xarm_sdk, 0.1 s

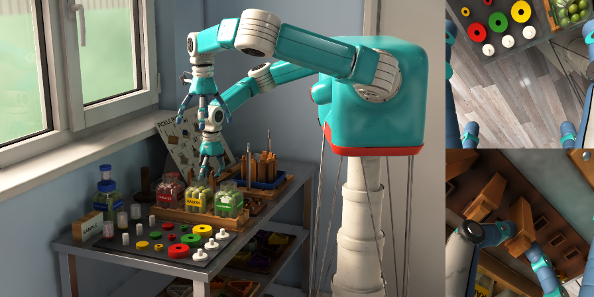R 483 -220 100, 0 0 -100, -93 37 0, 13, tips 0 -13 123, 93 0 112, 0 13 122, -97 0 108. L 479 104 369, 0 0 -100, 0 -100 0, 126, tips 0 73 123, 73 0 123, 0 -73 123, -73 0 123. Base. Camera 346 1711 732, 5 -96 -27, -100 -5 -1
right.set_servo_cartesian([482.5, -220.0, 100.0, -180.0, -0.1, -111.5])
right.set_gripper_position(86)
right.move_thumb(0.0, -13.0, 122.6)
right.move_index(92.6, 0.0, 111.7)
right.move_middle(0.0, 13.2, 122.5)
right.move_ring(-97.0, 0.0, 107.9)
left.set_servo_cartesian([479.3, 104.4, 369.0, 180.0, 0.1, 0.0])
left.set_gripper_position(850)
left.move_thumb(0.0, 72.7, 123.1)
left.move_index(72.8, 0.0, 123.1)
left.move_middle(0.0, -72.8, 123.1)
left.move_ring(-72.8, 0.0, 123.1)
base.move(0.0, 0.0, 0.0)

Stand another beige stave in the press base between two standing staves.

right.set_servo_cartesian([482.4, -220.1, 107.5, -180.0, -0.1, -111.5])
right.set_gripper_position(0)
right.move_thumb(0.0, 7.1, 109.6)
right.move_index(89.6, 0.0, 113.7)
right.move_middle(0.0, -13.8, 102.5)
right.move_ring(-92.2, 0.0, 111.3)
left.set_servo_cartesian([479.2, 104.3, 369.1, 180.0, 0.0, 0.0])
